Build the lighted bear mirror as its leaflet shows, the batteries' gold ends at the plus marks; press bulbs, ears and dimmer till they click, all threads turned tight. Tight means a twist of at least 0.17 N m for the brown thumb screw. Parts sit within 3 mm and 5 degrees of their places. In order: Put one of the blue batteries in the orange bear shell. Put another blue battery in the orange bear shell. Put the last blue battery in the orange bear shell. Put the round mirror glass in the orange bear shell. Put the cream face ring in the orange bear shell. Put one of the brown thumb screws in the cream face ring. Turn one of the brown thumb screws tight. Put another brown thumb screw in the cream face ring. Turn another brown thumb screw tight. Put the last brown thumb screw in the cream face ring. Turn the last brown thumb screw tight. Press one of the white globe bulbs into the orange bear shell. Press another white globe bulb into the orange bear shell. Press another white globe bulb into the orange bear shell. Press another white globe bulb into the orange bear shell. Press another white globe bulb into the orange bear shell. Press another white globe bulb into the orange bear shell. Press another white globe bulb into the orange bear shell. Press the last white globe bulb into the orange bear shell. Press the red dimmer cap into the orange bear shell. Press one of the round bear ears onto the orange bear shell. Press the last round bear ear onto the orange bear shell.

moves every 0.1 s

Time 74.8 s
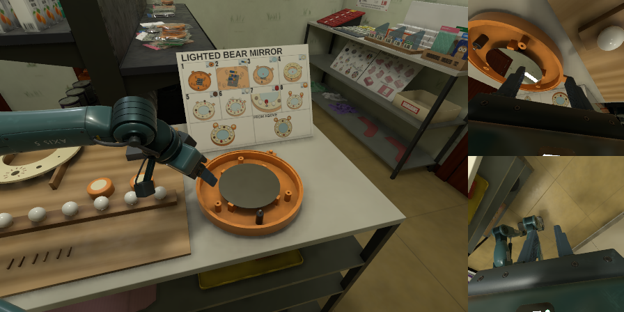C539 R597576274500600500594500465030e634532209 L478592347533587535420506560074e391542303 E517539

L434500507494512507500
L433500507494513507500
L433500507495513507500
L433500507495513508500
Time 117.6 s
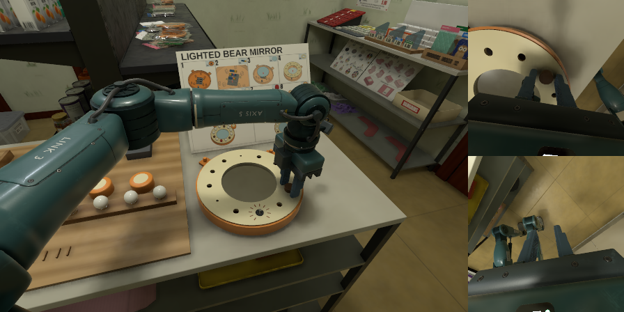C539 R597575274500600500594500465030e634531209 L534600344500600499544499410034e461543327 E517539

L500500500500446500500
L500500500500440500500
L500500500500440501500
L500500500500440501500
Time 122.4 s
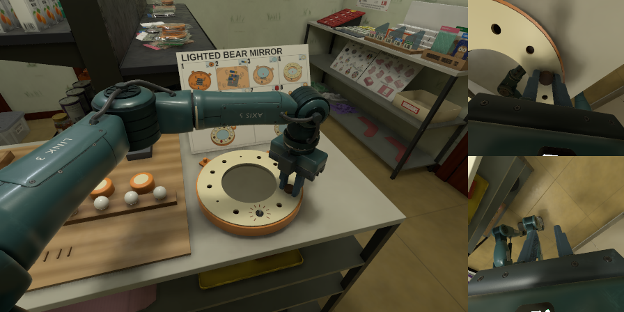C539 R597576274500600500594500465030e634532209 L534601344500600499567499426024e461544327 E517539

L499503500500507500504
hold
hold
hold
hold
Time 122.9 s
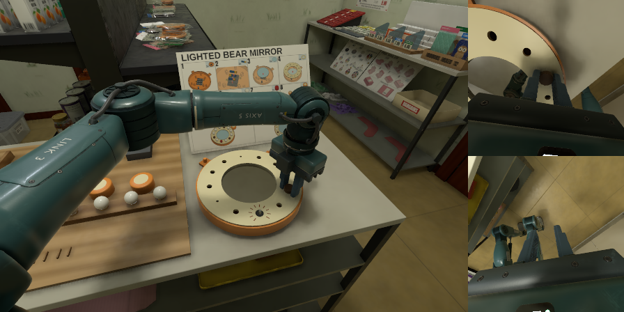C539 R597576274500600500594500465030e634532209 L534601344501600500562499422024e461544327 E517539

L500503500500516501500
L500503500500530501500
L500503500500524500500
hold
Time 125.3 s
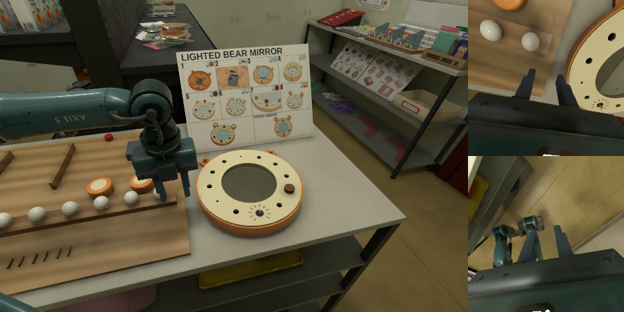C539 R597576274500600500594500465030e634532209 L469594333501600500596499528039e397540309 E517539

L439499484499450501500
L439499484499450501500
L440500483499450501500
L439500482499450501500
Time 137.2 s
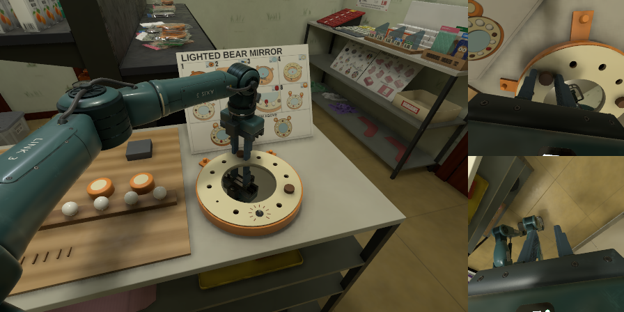C539 R597576274500600500594500465030e634532209 L506601376501600500575499434034e448544328 E517539

L500500500500476500500
L500500500500454500500
L500500500500444500500
L500500500500442500500
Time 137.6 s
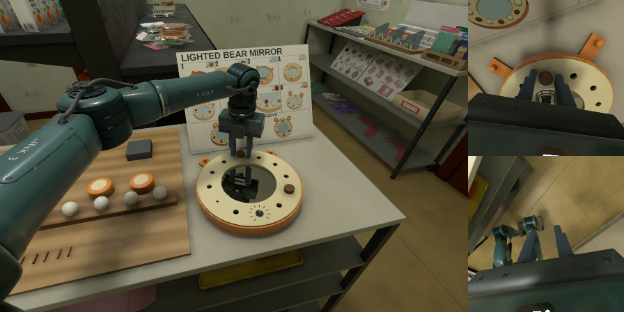C539 R597576274500600500594500465030e634532209 L506601376501600500599499485034e448544328 E517539

L500500500500442500500e500496500
L500499500500441500500
L501499500500441500500
L500500500500441500500
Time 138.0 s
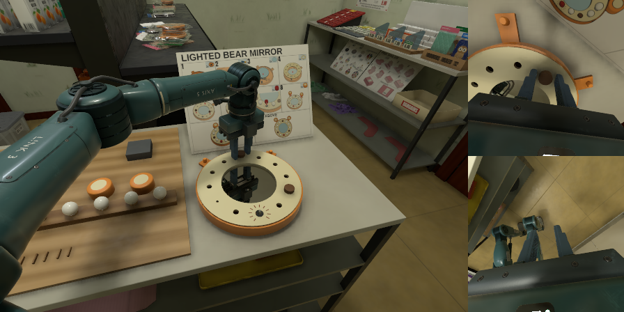C539 R597576274500600500594500465030e634532209 L506601376500600500576500565034e448543328 E517539

L500500500500441500500
L500500500500441499500
L500500500501442499500
L500500500500442500500
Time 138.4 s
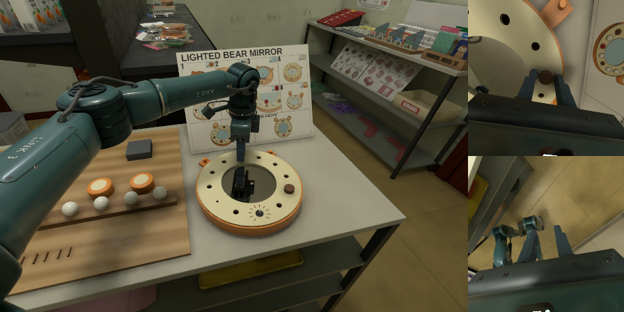C539 R597576274500600500594500465030e634532209 L506601376501600500498500600034e448544328 E517539

L500500500500442500500
L500500500500442500500
L500500500500441500500
L500500500500441500500
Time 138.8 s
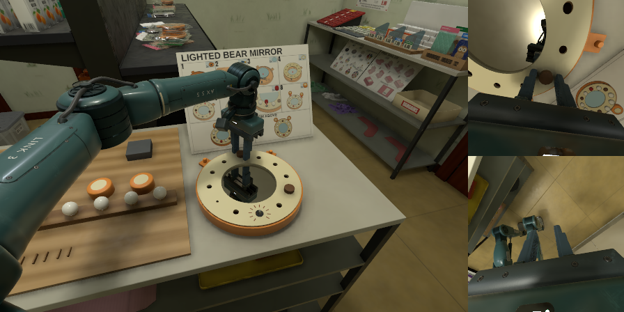C539 R597576274500600500594500465030e634532209 L506601376500600500423500563034e448544328 E517539

L500500500500441500500
L500500500500442500500
L500500500500442500500
L500500500500441500500
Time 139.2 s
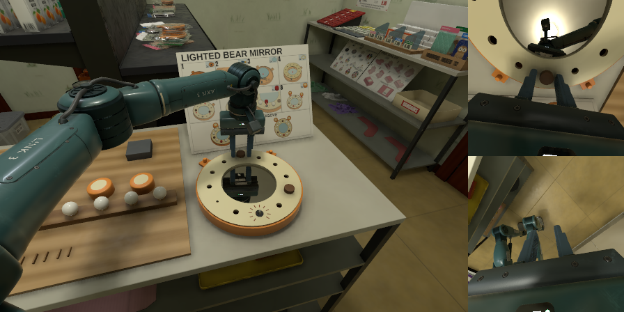C539 R597576274500600500594500465030e634532209 L506601376500600500402500482034e448544328 E517539

L500500500500441500500
L500500500500442500500
L500500500500441500500
L500500500500441500500
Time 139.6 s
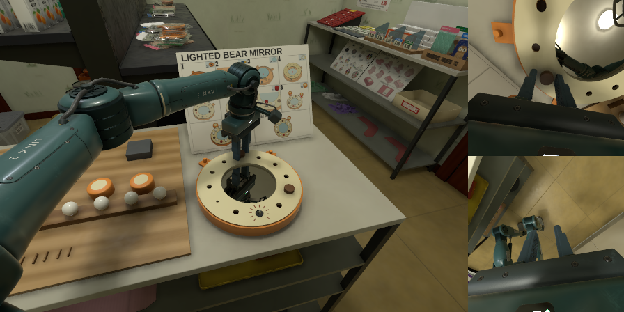C539 R597576274500600500594500465030e634532209 L506601376500600500451500413034e448544328 E517539

L500500499500441500500
L500500499500445500500
L500500500500466500500
hold
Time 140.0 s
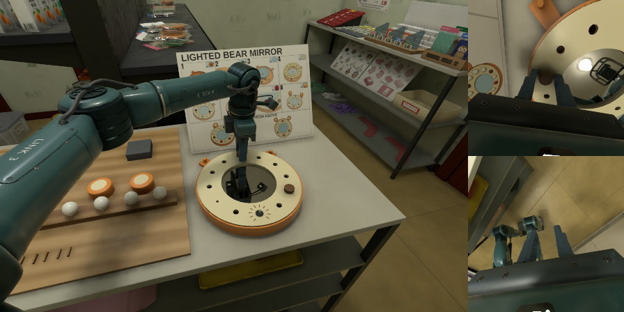C539 R597576274500600500594500465030e634532209 L506601376500600500521500402034e448545328 E517539

hold
hold
L500500500500500500487
hold
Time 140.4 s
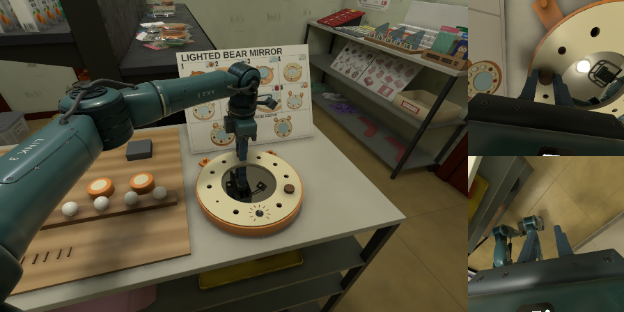C539 R597576274500600500594500465030e634532209 L506601376500600500523500403025e448545328 E517539

hold
hold
L500500500500513500500
L500500500500536500495
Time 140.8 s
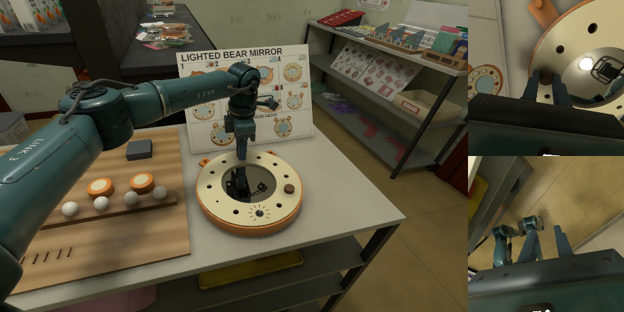C539 R597576274500600500594500465030e634532209 L506601376500600500508500400024e448545328 E517539

L500500500500553500500
L500500500500558500500
L500500501500559500500
L500500501500559500500
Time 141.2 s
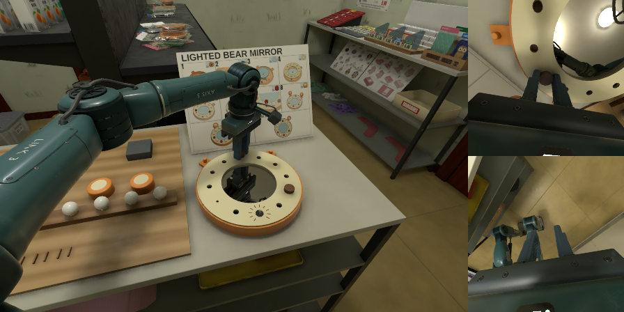C539 R597576274500600500594500465030e634532209 L506601376500600500431500428024e448545328 E517539

L500499501500559500500
L500499501500559500500
L500499501500559500500
L500499501501558500500
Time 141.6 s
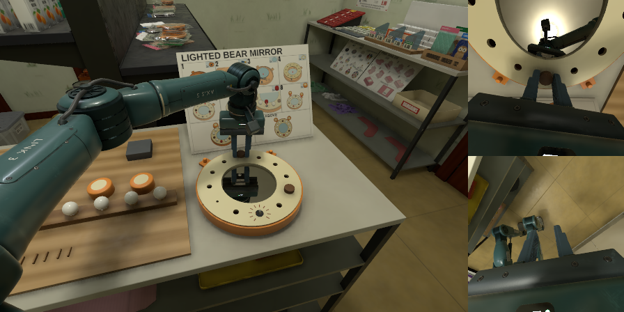C539 R597576274500600500594500465030e634532209 L506601376500600499400500507024e448544328 E517539

L501499501501559500500
L501499501500558500500
L501499501500558500500
L501499501501559500500
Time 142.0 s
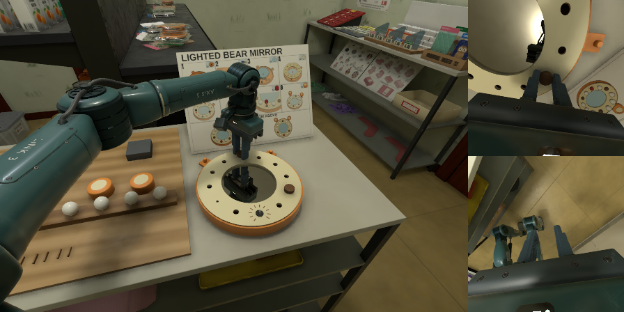C539 R597576274500600500594500465030e634532209 L505601376500600500441500581024e448544328 E517539

L501499501501559500500
L501499501500559500500
L502499501500559500500
L502499500500559500500
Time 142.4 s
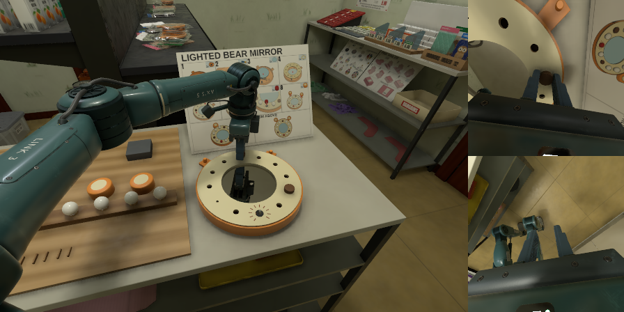C539 R597576274500600500594500465030e634532209 L505601376500600500524500597024e448544328 E517539

L502499500500559500500
L501499500500559500500
L501499500500559500500
L501499499500558500500
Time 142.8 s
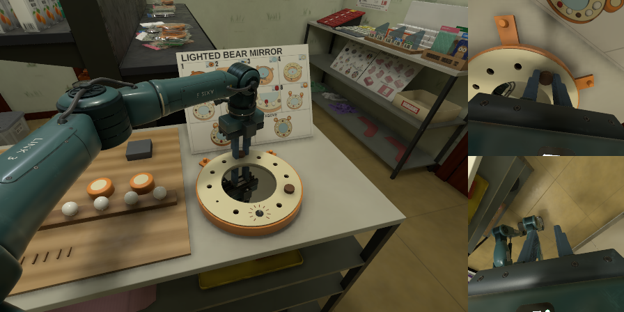C539 R597576274500600500594500465030e634532209 L505601376500600500590500544024e448544328 E517539

L501499499500559500500
L501499499499559500500
L501499499499559500500
L501499499500559500500
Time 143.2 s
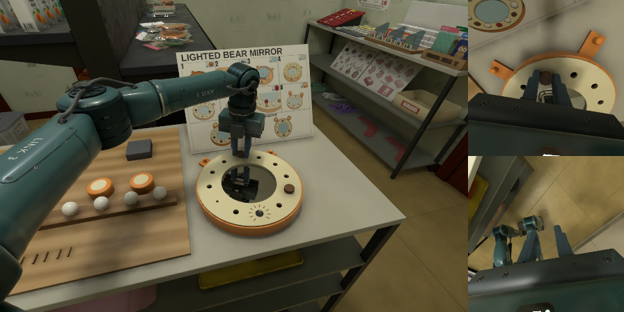C539 R597576274500600500594500465030e634532209 L506601376501600500592499460024e448544328 E517539

L500499499500545500500
L500499499500523500500
hold
hold
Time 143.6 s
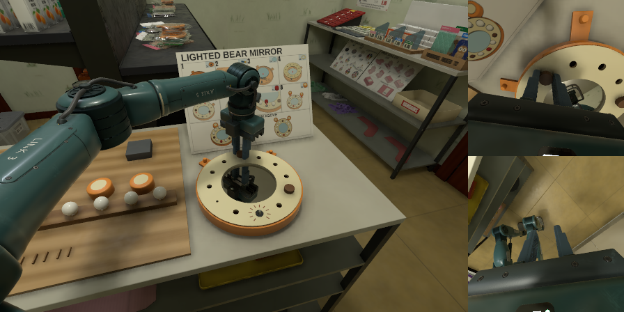C539 R597576274500600500594500465030e634532209 L506601376501600500575499434024e448544328 E517539

L500499499500500501510
hold
hold
hold
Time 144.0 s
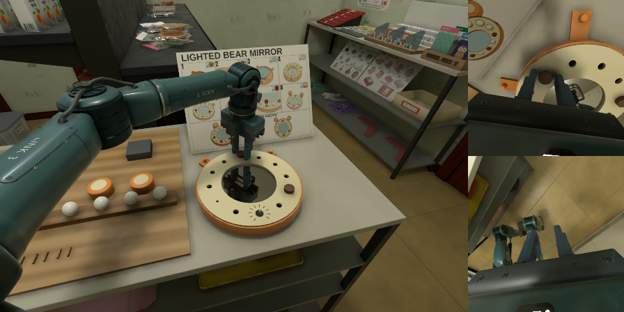C539 R597576274500600500594500465030e634532209 L506601376500600500575500434034e448544328 E517539

L500500501500495500500
L500500500500475500500
L500500500500453499500
L499500500500442499500
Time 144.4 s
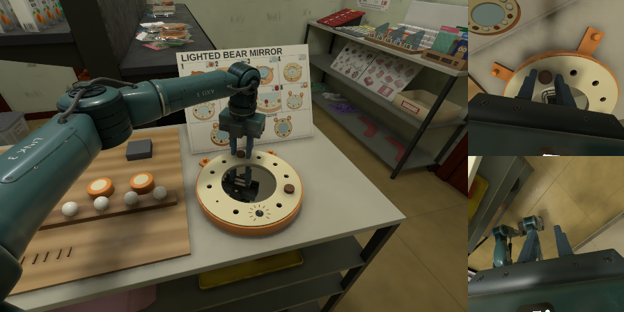C539 R597576274500600500594500465030e634532209 L506601376501600500597499475034e448544328 E517539

L499500500500439500500
L500501500500440500500e502497501
L501501500500440500500
L500500500500440499500
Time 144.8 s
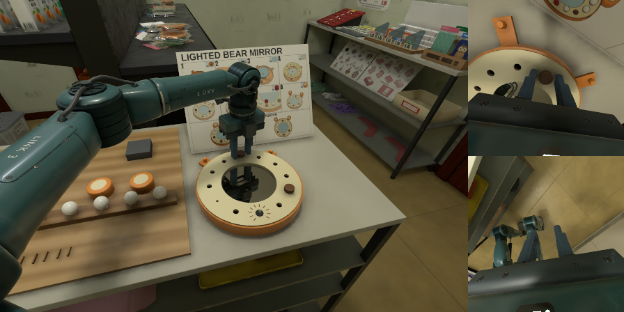C539 R597576274500600500594500465030e634532209 L506601376500600500580500559034e448543328 E517539

L500500500500440499500
L500500500500439500500
L500500500500439500500
L500500500500440500500
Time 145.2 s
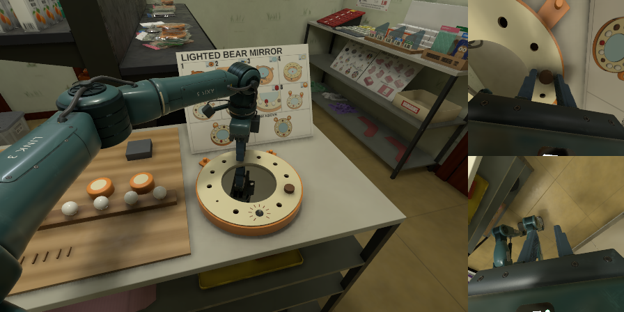C539 R597576274500600500594500465030e634532209 L506601376500600500503500600034e448543328 E517539

L500500500500440500500
L500500500500440500500
L500500500500439500500
L500500500500440500500
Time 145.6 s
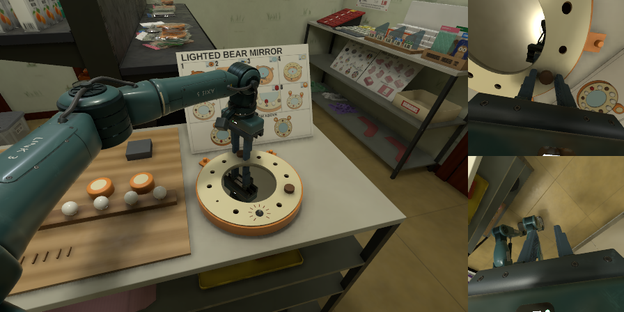C539 R597576274500600500594500465030e634532209 L506601376500600500432500573034e448544328 E517539

L500500500501440500500
L500500500501440500500
L500500500500439499500
L500500500500440499500
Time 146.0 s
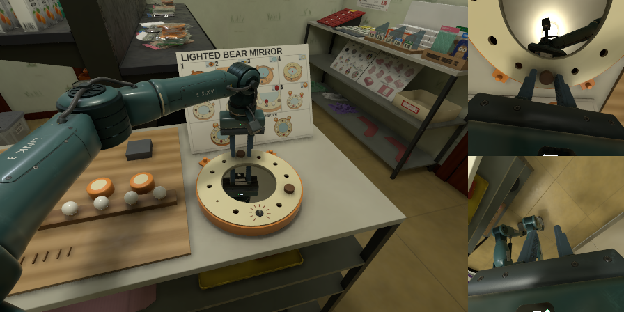C539 R597576274500600500594500465030e634532209 L506601376501600500402501481034e448544328 E517539

L500500500500439500500
L500500500500440500500
L500500500500444500487
L500500500500465500500
